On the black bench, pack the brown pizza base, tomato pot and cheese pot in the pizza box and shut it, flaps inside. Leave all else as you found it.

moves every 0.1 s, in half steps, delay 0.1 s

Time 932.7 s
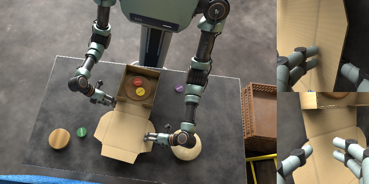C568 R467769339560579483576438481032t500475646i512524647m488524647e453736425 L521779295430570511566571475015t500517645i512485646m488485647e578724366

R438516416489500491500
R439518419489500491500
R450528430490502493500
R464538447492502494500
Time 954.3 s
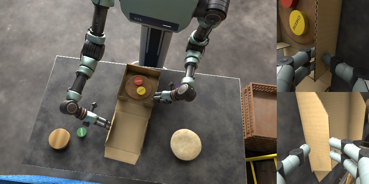C568 R462774313571567478562426475028t500473648i512517647m488518647e448724400 L532778353443581514579559482000t500507644i512492647m488491646e586739421

R482486507549544473500
R496496500548546475500
R498498499550546476500
R498500499550546476500
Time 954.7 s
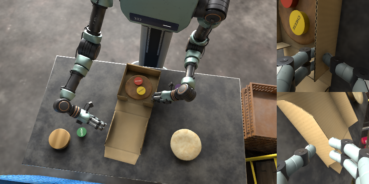C568 R458772313576560476534432435021t500480646i512517647m488518647e443722401 L532778353443581514579559482000t500507644i512492647m488491646e586739421

R498498499550546476500
R498500499550546476500
R498500499547544477500 Lt500484492m500516492
R500500500542538479500
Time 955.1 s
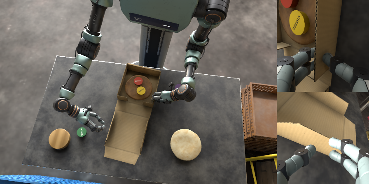C568 R458772313578556471498457410021t500480646i512517647m488518647e442723402 L532778353443581514579559482000t500507644i512492647m488491646e586739421

R500498500531530483500
R500498500519518491500
R501498503508508497500
hold
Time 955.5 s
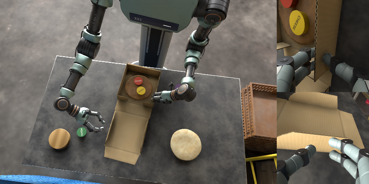C568 R457772312578554468478476405021t500480646i512517647m488518647e442724403 L532778353443581514579559482000t500507644i512492647m488491646e586739421

hold
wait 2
L501496503
L502496505
hold
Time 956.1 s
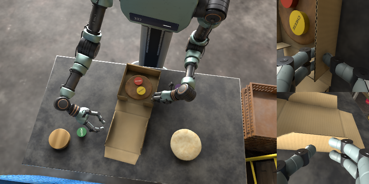C568 R458772312578554468478476405021t500480646i512517647m488518647e442724404 L532778353443581514579558482000t500508644i512492647m488491646e586739421

L502498505
hold
hold
R501512498 L502488505495500502500
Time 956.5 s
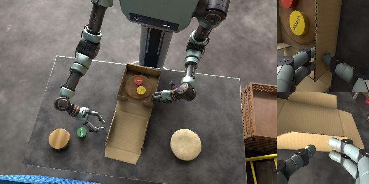C568 R458772312578554468478476405021t500480646i512517647m488518647e442724404 L532778353443581514579559482000t500508644i512492647m488491646e586738422

R502528494 L502480510488500503500
R503538493 L503474512483500504500
R501538492 L503472514482500505500
R501538494 L504468515482500505500
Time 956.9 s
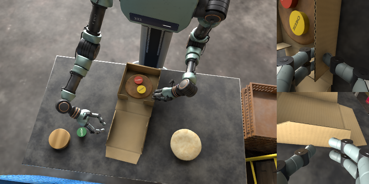C568 R458778311578554468478476405021t500480646i512517647m488518647e442722400 L532774355442581507578558477000t500508644i512492647m488492646e587738426

R500532496 L504470515482502505500
R501518498 L503472512485502504500t500485493m500517491
R504504500 L502476512487500505500
R519498497 L501484507
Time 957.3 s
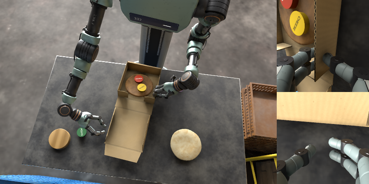C568 R458784310578554468478476405021t500480646i512517647m488518647e442717394 L533768357440580498576557470000t500508644i512492647m488492646e589736433

R537498494
R550498491498500499500
R552498490
R550496491
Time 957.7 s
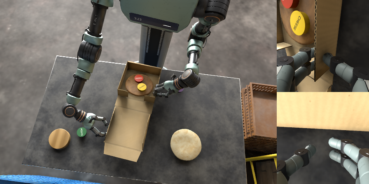C568 R465784308578554468478476406021t500480646i512517647m488518647e445719395 L533767357439579496576557469000t500508644i512492647m488492646e589735435

R543496492 L501500503
R525498498 L500508500504500500500
R509498500 L498516495512500498500
L498522490516500498500
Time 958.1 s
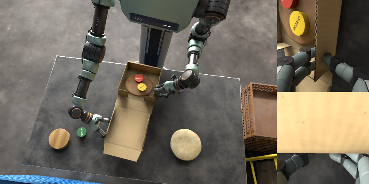C568 R472784307578554468478476406021t500480646i512517647m488518647e450721395 L533769357439579498576557470000t500508644i512492646m488492646e589736435

L497524488516500498500
R501498503 L498526488517500496500
Ri500501500 L498524490517502496500
L497520492514500497500
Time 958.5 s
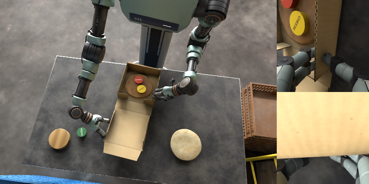C568 R472784306578554468478476406021t500480646i512517647m488518647e450720395 L532774355441581507578559477000t500508644i512492647m488492646e588737428

L499518493512500497500
L500510496507500499500
hold
hold
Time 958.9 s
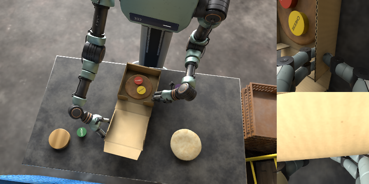C568 R472784306578554468478476406021t500480646i512518647m488518647e450721395 L532777353443581513579559481000t500508644i512492646m488492646e586738422

L499498502500500500500t500489495i500514493m500513493
Lt500496499i500505498m500505498
Lt500501500i500499500m500499500
Ri500500499 Lt500502500i500498500m500498500
Lt500503500i500497500m500497500
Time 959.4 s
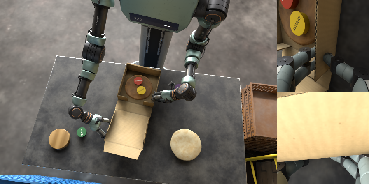C568 R472784306578554468478476406021t500480646i512518647m488518647e450721395 L532777353443581514579558481001t500509645i512491647m488491646e586738422

Lt500504500i500496500m500496500
L501500503t500509500i500492500m500493500
Lt500510500
Ri500500501 Lt500506501
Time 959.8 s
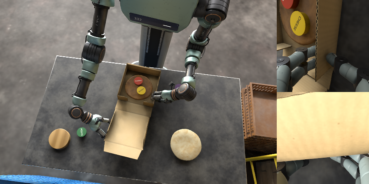C568 R472784306578554468478476406021t500480646i512518646m488518647e450721395 L532777353443581514579559481014t500516645i512485647m488485646e586738422

Lt500501501i500498500
hold
Lt500499500
hold
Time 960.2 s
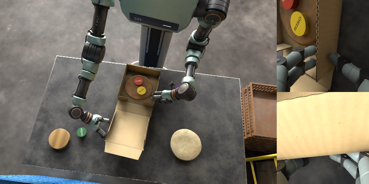C568 R472784306578554468478476406021t500480646i512518647m488518647e450720395 L532777353443581514579559481020t500519646i512482647m488482646e586738422

hold
L501470503
L500446504504496502500
L500442520517482505500
L499458537535468511500
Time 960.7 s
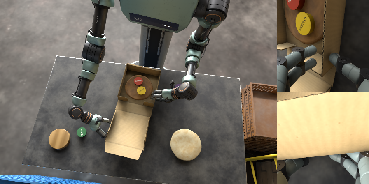C568 R472784306578554468478476406021t500480646i512518647m488518647e450720395 L532772354443581514579559483020t500519645i512482647m488482646e587738421

L500472550546456514500
L501482553553452514500
L500486555555450515500
L498488556552452516500
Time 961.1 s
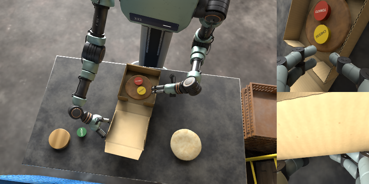C568 R472784306578554468478476406021t500480646i512518647m488518647e450720395 L532766362432571518573564522020t500519645i512482647m488482646e596737426

L495492557555456513500
Ri500499499 L493498560561460511500
L489504561562466507500
L486510563565470506500
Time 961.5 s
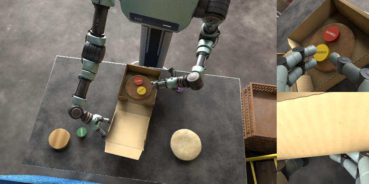C568 R472784306578554468478476406021t500480646i512518647m488518647e450720395 L531764373420557521554552566020t500519645i512482647m488482646e604732436

L484512563567472507500
L486512563565472506500
L486512563565472506500
Ri500501501 L488512558560474507500
